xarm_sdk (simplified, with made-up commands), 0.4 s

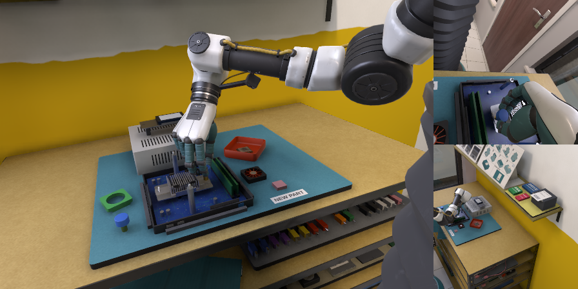R 417 -357 69, 0 -1 -100, 14 99 -1, 17, tips 15 29 124, 24 61 125, 6 61 125, -10 40 60, -21 40 55. Base. Camera 233 118 356, 28 -86 -42, -96 -27 -7
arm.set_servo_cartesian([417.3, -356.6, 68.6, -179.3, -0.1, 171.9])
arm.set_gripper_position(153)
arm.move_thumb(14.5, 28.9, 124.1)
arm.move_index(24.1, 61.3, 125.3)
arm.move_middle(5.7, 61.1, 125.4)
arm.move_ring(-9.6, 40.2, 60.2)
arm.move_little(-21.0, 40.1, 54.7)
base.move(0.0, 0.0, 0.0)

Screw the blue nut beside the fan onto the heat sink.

arm.set_servo_cartesian([416.6, -357.0, 68.1, -179.8, 0.4, 123.5])
arm.set_gripper_position(22)
arm.move_thumb(15.9, 40.7, 121.2)
arm.move_index(22.6, 54.4, 122.9)
arm.move_middle(5.5, 54.1, 122.8)
arm.move_ring(-9.7, 40.2, 58.0)
arm.move_little(-21.2, 41.0, 52.1)
base.move(-0.1, 0.0, 0.0)
